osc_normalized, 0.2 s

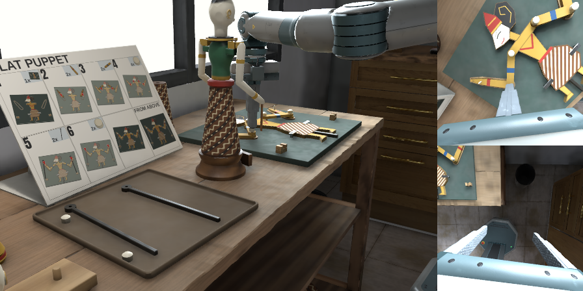R 416 -112 286, 0 0 -100, 0 -100 0, 128. L 651 482 59, 0 0 -100, -60 -80 0, 0. Base. Camera -30 1415 365, 62 -72 -31, -76 -65 0

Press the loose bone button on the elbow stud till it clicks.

[-0.004, -0.003, 0.002, 0.000, 0.000, 0.000, -1.00, 0.000, 0.001, -0.064, 0.000, 0.000, 0.000, 1.00, 0.000, 0.000, 0.000]
